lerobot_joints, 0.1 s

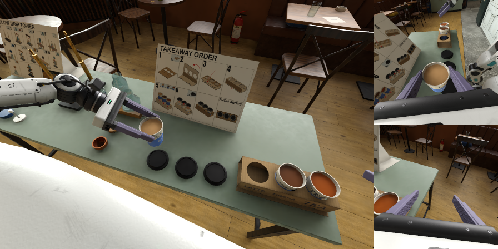R joints -17 51 22 105 -103 48 -27, 509 -445 137, 77 26 -58, 31 -95 -1, 110. L joints 23 89 -49 111 -38 44 -88, 391 260 153, 24 -78 -58, -95 -30 0, 79. Torso joints 374. Base. Head 23 52. Camera 140 29 576, 57 24 -78, 39 -92 0
{"right_j1.pos": -17.4, "right_j2.pos": 51.2, "right_j3.pos": 21.8, "right_j4.pos": 104.6, "right_j5.pos": -103.3, "right_j6.pos": 47.9, "right_j7.pos": -27.0, "right_grip.pos": 86, "left_j1.pos": 23.2, "left_j2.pos": 89.4, "left_j3.pos": -48.7, "left_j4.pos": 111.0, "left_j5.pos": -37.8, "left_j6.pos": 43.9, "left_j7.pos": -87.7, "left_grip.pos": 61, "t1.pos": 374.1, "forward.pos": 0.0, "left.pos": 0.0, "turn_left.pos": 0.0, "pan.pos": 22.8, "tilt.pos": 51.7}

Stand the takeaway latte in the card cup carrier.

{"right_j1.pos": -17.4, "right_j2.pos": 51.2, "right_j3.pos": 21.8, "right_j4.pos": 104.5, "right_j5.pos": -103.2, "right_j6.pos": 47.9, "right_j7.pos": -27.2, "right_grip.pos": 86, "left_j1.pos": 26.3, "left_j2.pos": 82.0, "left_j3.pos": -47.9, "left_j4.pos": 114.9, "left_j5.pos": -51.2, "left_j6.pos": 42.8, "left_j7.pos": -74.3, "left_grip.pos": 55, "t1.pos": 374.1, "forward.pos": 0.0, "left.pos": 0.0, "turn_left.pos": 0.0, "pan.pos": 22.7, "tilt.pos": 51.6}
